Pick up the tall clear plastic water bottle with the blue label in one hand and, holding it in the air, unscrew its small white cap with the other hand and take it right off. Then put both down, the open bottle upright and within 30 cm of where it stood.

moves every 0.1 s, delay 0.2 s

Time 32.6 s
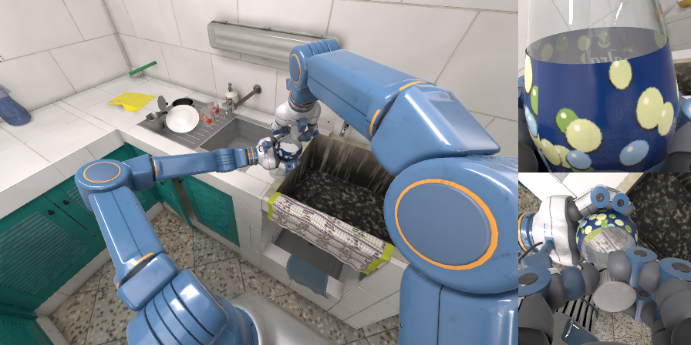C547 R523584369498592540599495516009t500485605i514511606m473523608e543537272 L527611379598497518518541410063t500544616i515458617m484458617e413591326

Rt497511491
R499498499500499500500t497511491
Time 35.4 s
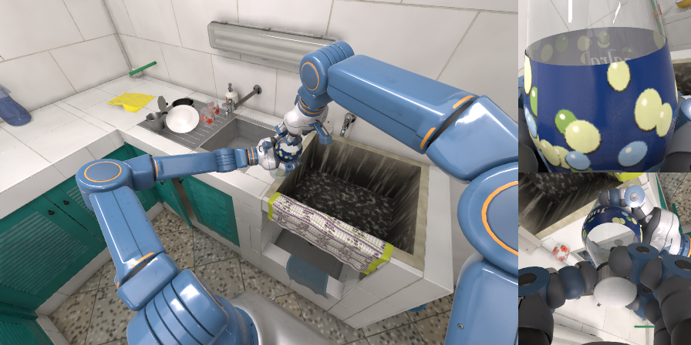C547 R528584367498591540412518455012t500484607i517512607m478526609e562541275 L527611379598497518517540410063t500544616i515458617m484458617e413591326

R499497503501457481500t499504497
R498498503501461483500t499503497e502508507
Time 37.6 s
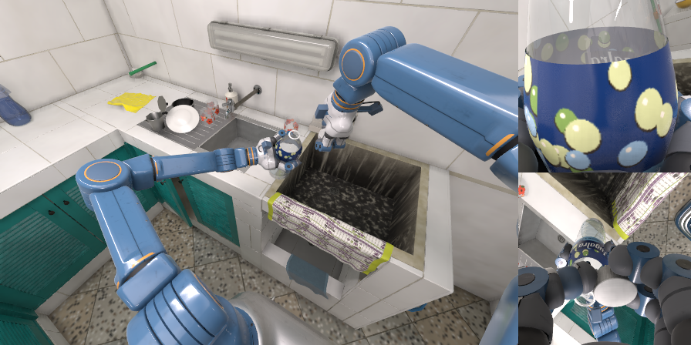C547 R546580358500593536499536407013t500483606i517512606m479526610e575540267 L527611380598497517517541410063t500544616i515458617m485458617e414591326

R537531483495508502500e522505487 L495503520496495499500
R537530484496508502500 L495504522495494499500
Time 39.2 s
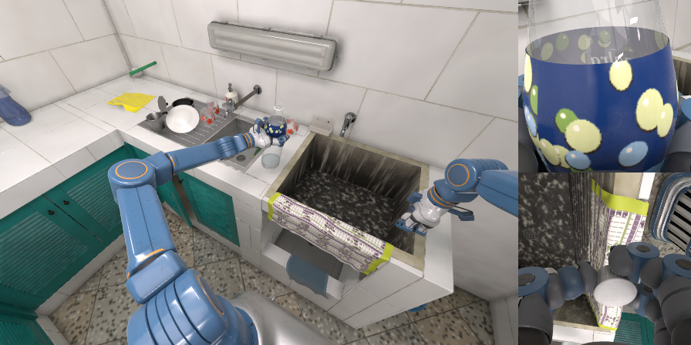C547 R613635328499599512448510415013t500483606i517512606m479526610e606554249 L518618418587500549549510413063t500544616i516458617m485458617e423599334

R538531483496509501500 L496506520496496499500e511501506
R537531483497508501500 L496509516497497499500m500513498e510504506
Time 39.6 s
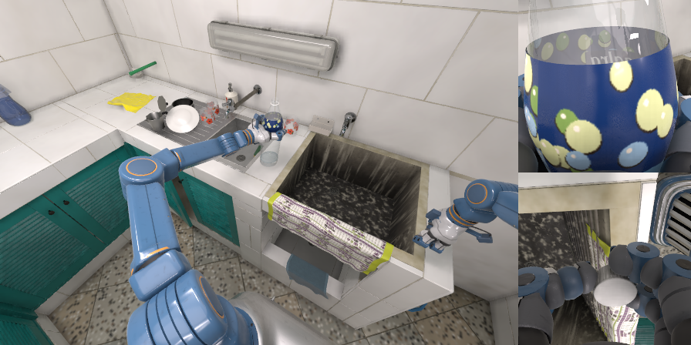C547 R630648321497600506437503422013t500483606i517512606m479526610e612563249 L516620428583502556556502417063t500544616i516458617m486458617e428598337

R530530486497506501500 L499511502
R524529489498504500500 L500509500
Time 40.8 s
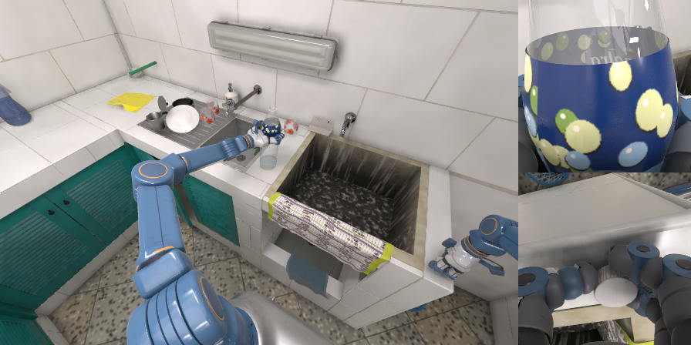C547 R651674311495600501428497430013t500484606i517512606m479526610e619585251 L516629431582503558558501418063t500544616i516458617m485458617e431604338

Rt500501499i497502501m504494497 Lt500492499i500507499m500507499
Rt500499500i500501500m500499500 Lt500501500i500501500m500501500
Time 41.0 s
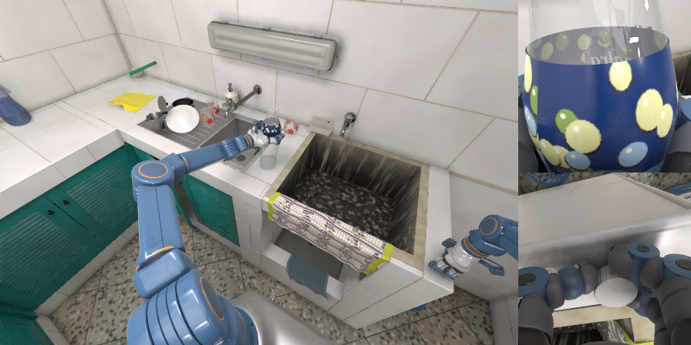C547 R651674311495600501428497430013t500484606i517512606m479526610e619584251 L516629431582503558558501418063t500544616i516458617m485458617e431604338

Rm500501500 Li500499500m500499500
Rt500498500i500502500m501502500 Lt500501500i500499500m500499500
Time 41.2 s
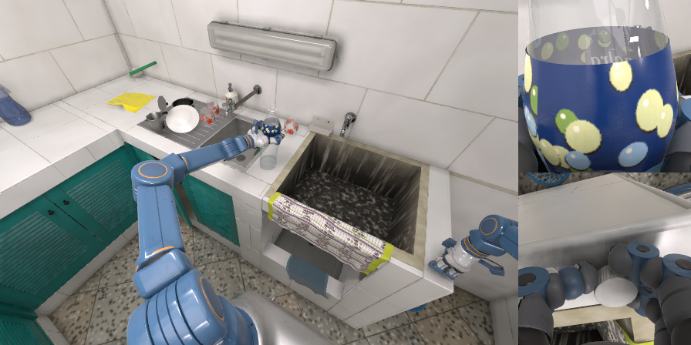C547 R651674311495600501428497430013t500484606i517512607m479526610e619584251 L516629431582503558558501418063t500544616i516458617m485458617e431604338

Rt500497500i499503500m502503500 L500500500t500501500i500498500m500498500
Rt500496501i499504501m502503500 Lt500502500i500498500m500498500
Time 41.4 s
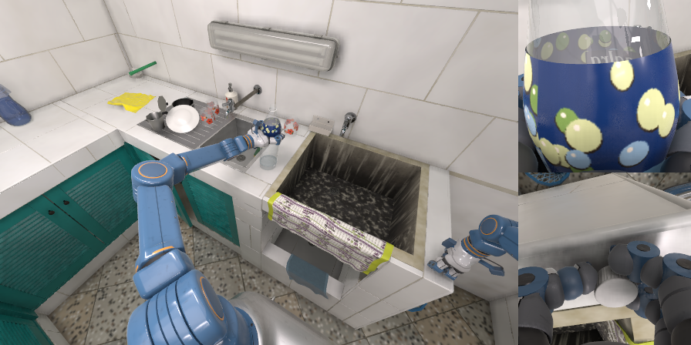C547 R651674311495600501428497430014t500483605i518512606m477527610e619585251 L516629431582503558558501418067t500546616i516457617m485456617e431604338

Rt500487502i498516502m502509500 Lt500507500i500492500m500492500
Rt500479502i497524502m506515504 Lt500514499i499485499m499486499
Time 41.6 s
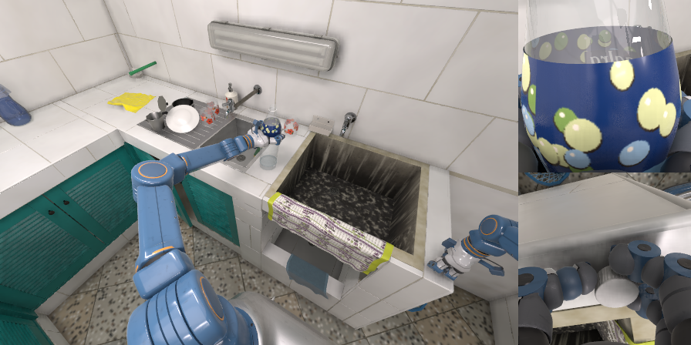C547 R651674311495600501428497430015t500482605i518513606m477528609e619585251 L516629431582503558558501418069t500547616i516455617m485455617e431604338

Rt500470505i497529505m507522507 Lt500521498i499478498m499478498
Rt500470505i497530504m508519507 Lt500521498i499481499m499481499
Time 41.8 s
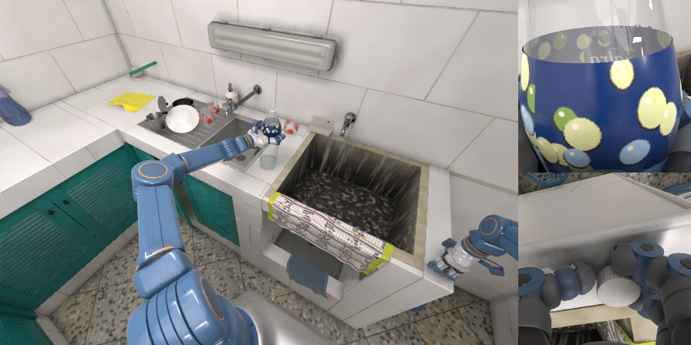C547 R651674311495600501428497430021t500480605i518516606m477531609e619585251 L516629431582503558558501418074t500549616i516453617m485453617e431604338

Rt500475503i496526502m508518505 Lt500512500i500489500m500488500
Rt500482501i495520501m509517504 Lt500504501i500494500m500494500
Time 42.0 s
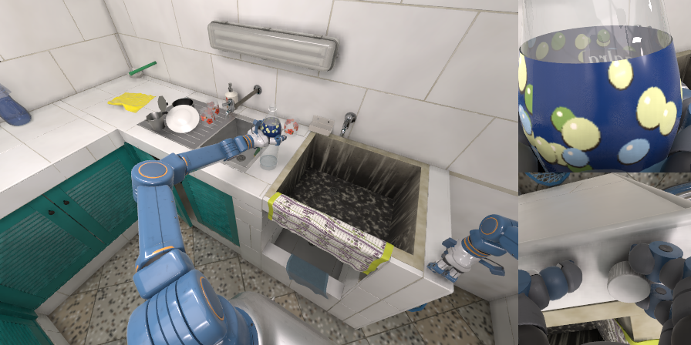C547 R651673312495600502428498431045t500467607i519530608m478539612e619584251 L516629431582503558558501418094t500559616i515442617m485443617e431604338

Rt500490501i497503502m508516503 L501500500t500501501
Rt500506502i499491502m509514502
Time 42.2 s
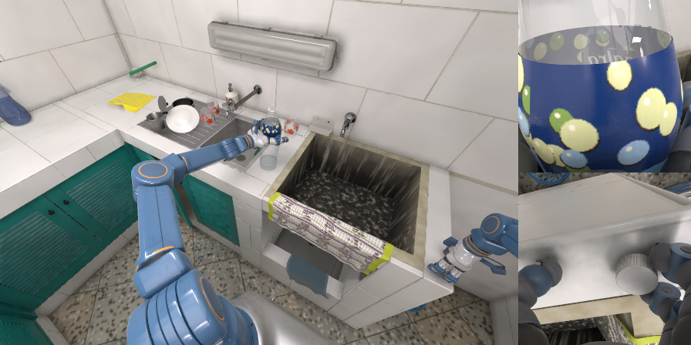C547 R651672312495600502428497431071t500451610i517546612m480544615e619584251 L516629431582503558558501418114t500571615i515432617m485432617e431604338

Rt500513502i500487502m509511501 Lt500501500i500499501m500500501
Rt500514501m508508500
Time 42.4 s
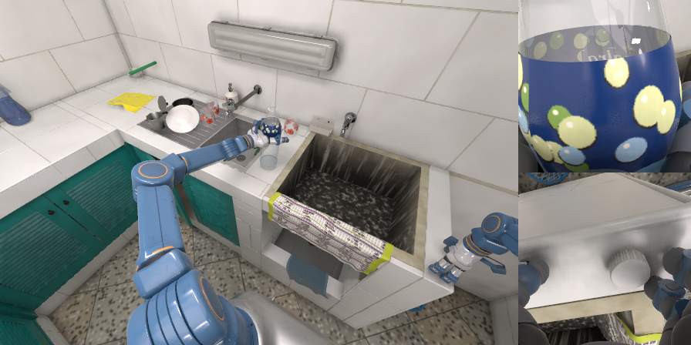C547 R651672312494600502428497431086t500443611i515554612m483549617e619584251 L516629431582503558558501418114t500571616i515430617m485430617e431604338

Rt500512500m502507499
Rm497493500 Li500502501
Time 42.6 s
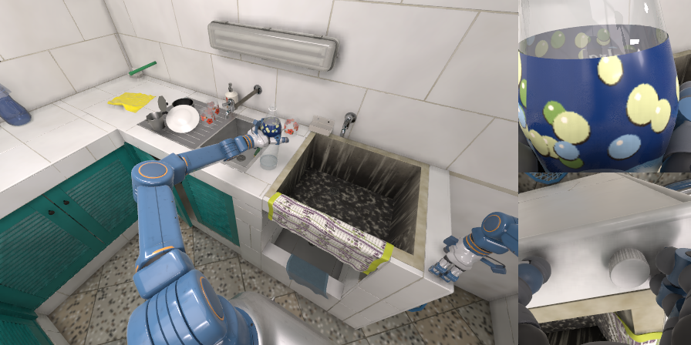C547 R652672312494600501428496431082t500446612i515547613m487555618e619584252 L516629431582503558558501418114t500572615i515429617m485429617e431604338

Rm496491500 Li500503501
Rm497490500
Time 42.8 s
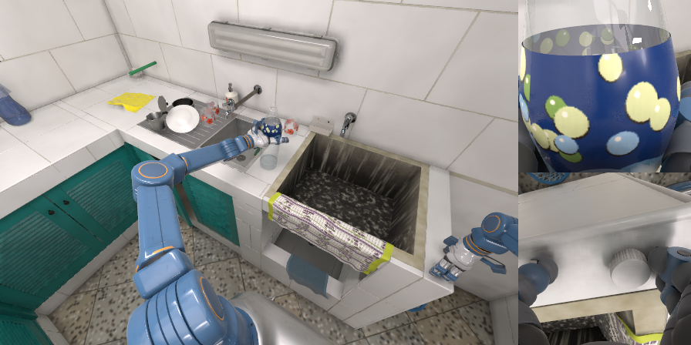C547 R652672312495600502428498431076t500452612i515543614m489558618e619584251 L516629431582503558558501418114t500572615i515427617m485429617e431604338

Rm497489499
Rm498488499
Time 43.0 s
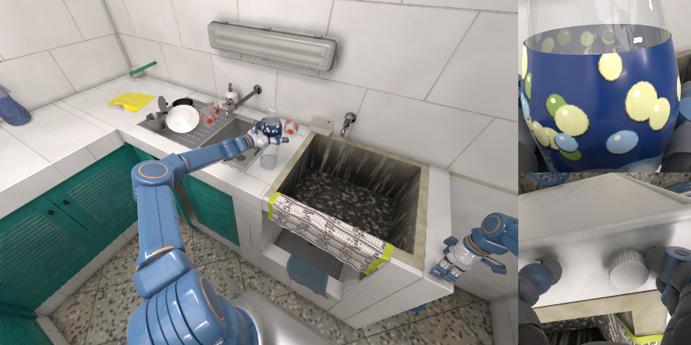C547 R652672312495600502428498430073t500454612i515542614m488557618e619584251 L516629431582503558558501418114t500572615i515429618m485429618e431604339

Rm498487498 Li500499499
Rt500504500m499491499
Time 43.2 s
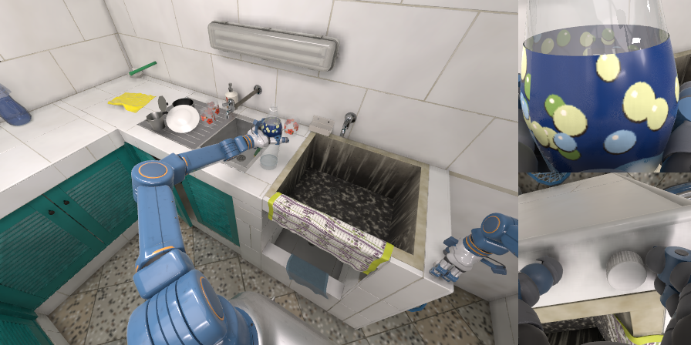C547 R652672312495600502428498430071t500455612i515542614m487556617e619584251 L516629431582503558558501418114t500572615i515430618m485429618e431604339

Rt500508500i501495499m499495502
Rt500512498i501492498m499493502 Li500499500
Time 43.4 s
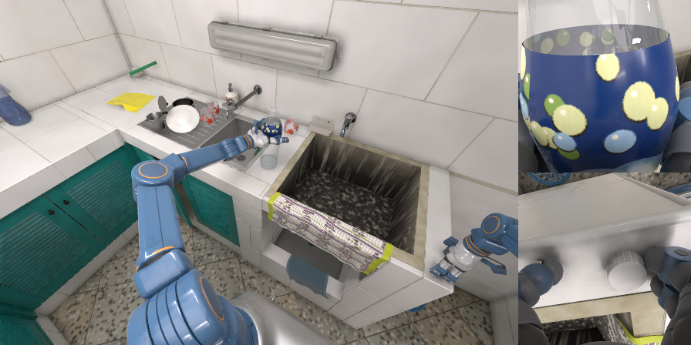C547 R652672312495600502428498430069t500455612i515542614m486551616e619584251 L516629431582503558558501418114t500572615i515430618m485429618e431604339

R499506498t500513498i500491498m499492502 L500500499
R499503499t500508498i500494498 L497499498m500500499
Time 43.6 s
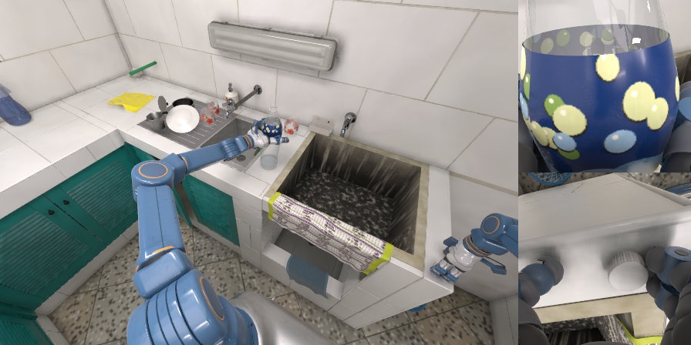C547 R652672312496600502428498430066t500456612i515541614m486549615e619583251 L516629431582503558558501418114t500572615i515430617m485429618e431604339

R500497500t500501500i500499500m499496501 L492499494
R499488499t500491502i500507501m499496497 L487498490
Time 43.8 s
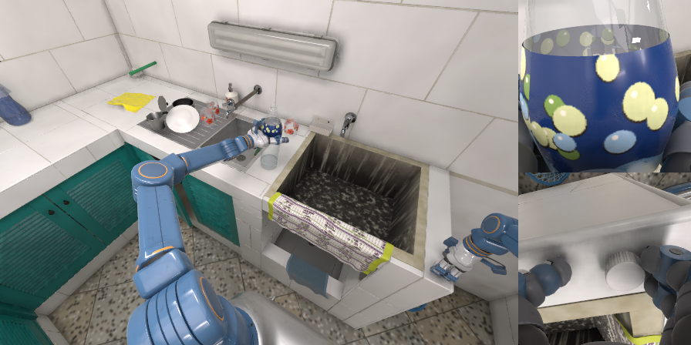C547 R651672311494600501428497430054t500464611i515536613m485546616e619584251 L516629431582503558558501418114t500572615i515429617m485429618e431604338

R497476497t500491502m500497496 L480498485m500499500
R494468495i500506501 L474497481
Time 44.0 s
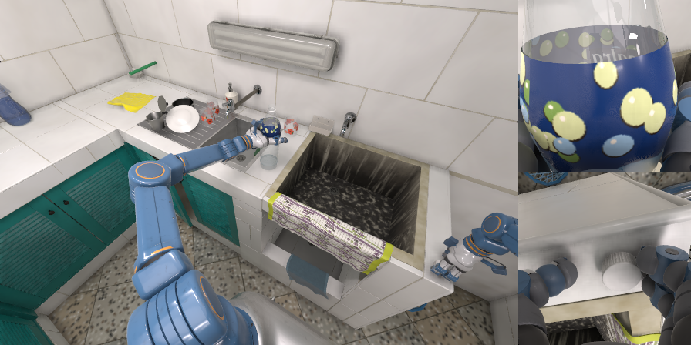C547 R651672311494600501428496430049t500467610i515533612m485544617e619583251 L514629430582503558558501418114t500572615i515429617m485430617e428604337

R491465492 L470496479
R490463490 L470496478e473490480
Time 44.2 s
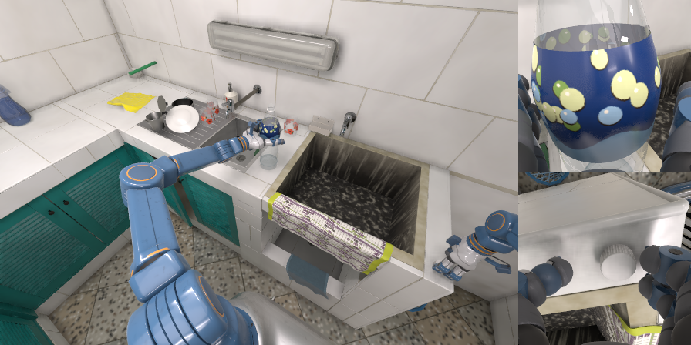C547 R650667311495600501428497430055t500461611i515538613m485541615e618579249 L509629427582503558558501418114t500572615i515429617m485429617e424603334

R489464490 L472494479m500501500
R490467491e495478485 L475492482
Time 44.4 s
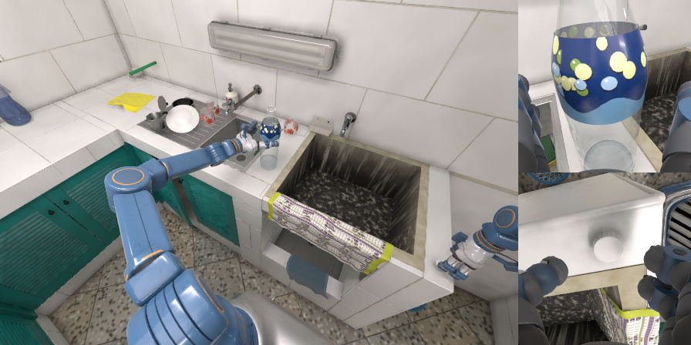C547 R649659309495600501428497430059t500459612i515540613m485541613e617573247 L503628422581503558558501418114t500572615i515429617m485429617e418602330

R492475493 L480493486
R495484495 L487494491
